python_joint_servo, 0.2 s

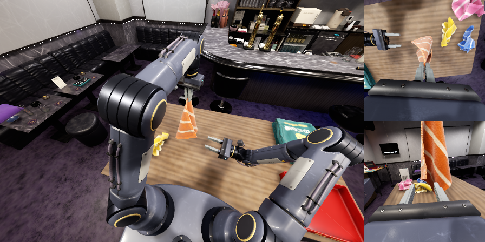R joints 22 56 5 112 76 69 -171, 426 -41 214, 17 99 1, 99 -17 0, 49. L joints -53 37 -52 66 9 91 173, 495 101 452, 0 0 -100, 25 97 0, 4. Torso joints 590. Base. Camera 48 18 820, 63 16 -76, 25 -97 0
right.servo_j([0.380, 0.985, 0.081, 1.960, 1.332, 1.205, -2.985])
right.gripper.move(0.049)
left.servo_j([-0.933, 0.651, -0.913, 1.159, 0.152, 1.591, 3.015])
left.gripper.move(0.004)
torso.move(0.590)
base.move(0.000, 0.000, 0.000)

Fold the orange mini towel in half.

right.servo_j([0.346, 0.987, 0.116, 1.967, 1.390, 1.163, -2.991])
right.gripper.move(0.046)
left.servo_j([-0.933, 0.651, -0.914, 1.159, 0.152, 1.591, 3.018])
left.gripper.move(0.000)
